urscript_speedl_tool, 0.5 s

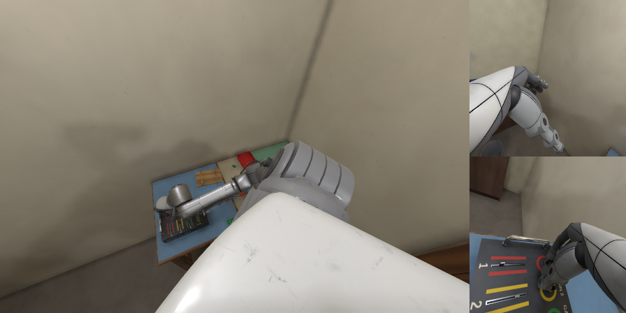R -330 778 318, 0 100 0, -99 0 17, 5, tips 17 35 122, 19 64 123, 7 49 68, -11 47 60. L -416 66 -308, -13 67 73, 99 11 7, 104, tips 9 10 133, 25 -112 135, 7 -113 135, -11 -113 131. Base. Head -58 47. Camera 823, 0 74 68, 100 0 0

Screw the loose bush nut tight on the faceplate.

speedl(in_tool([0.003, -0.001, -0.020, 0.00, 0.00, 0.00]), a=5) # right
rq_move(237) # right
set_thumb([0.000, -0.002, 0.000]) # right
set_index([-0.002, 0.004, 0.002]) # right
set_middle([0.000, -0.003, 0.016]) # right
set_ring([0.000, -0.005, 0.014]) # right
speedl(in_tool([0.000, 0.000, 0.000, 0.00, 0.00, 0.00]), a=5) # left
rq_move(0) # left
set_thumb([0.000, 0.000, 0.000]) # left
set_index([0.000, 0.000, 0.000]) # left
set_middle([0.000, 0.000, 0.000]) # left
set_ring([0.000, 0.000, 0.000]) # left
set_base([0.000, 0.000, 0.000])
set_head([0.00, 0.00])
